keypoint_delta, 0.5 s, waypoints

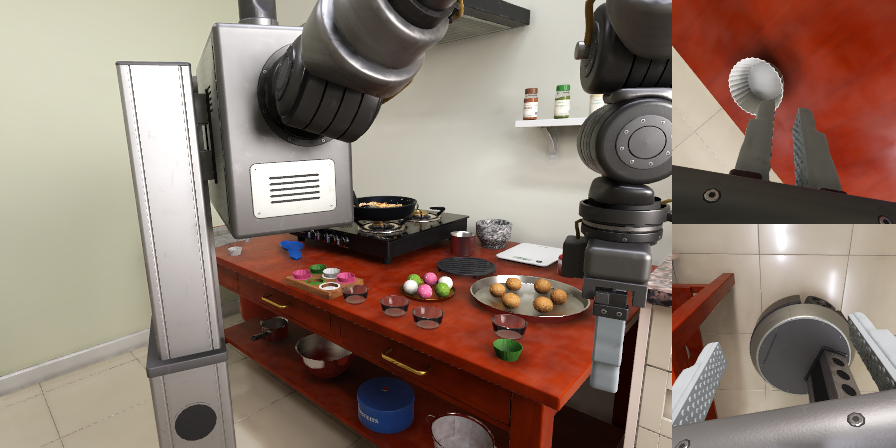R 264 227 387, 0 100 1, -56 1 -83, 92. L -367 384 1568, -33 94 7, 92 33 -19, 16. Base. Camera 451, -1 21 98, 100 4 0

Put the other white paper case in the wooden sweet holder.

R500500500 L480549502495499501503502499 B500500500
